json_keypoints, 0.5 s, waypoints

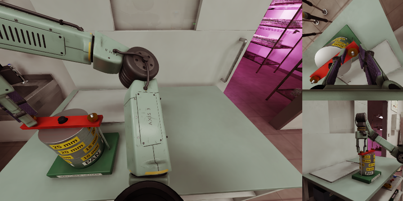R 465 345 252, 0 0 -100, 63 77 0, 36. Base. Head -3 40. Camera 241 -4 488, 76 -4 -64, -5 -100 0
{"arm": {"points": [464.9, 344.5, 372.3, 447.2, 323.0, 252.3, 482.7, 366.2, 252.3]}, "base": [0.0, 0.0, 0.000], "head": [-0.050, 0.699]}

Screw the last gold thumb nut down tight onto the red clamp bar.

{"arm": {"points": [465.2, 345.7, 372.5, 474.8, 318.9, 252.6, 455.5, 371.4, 252.4]}, "head": [-0.052, 0.698]}
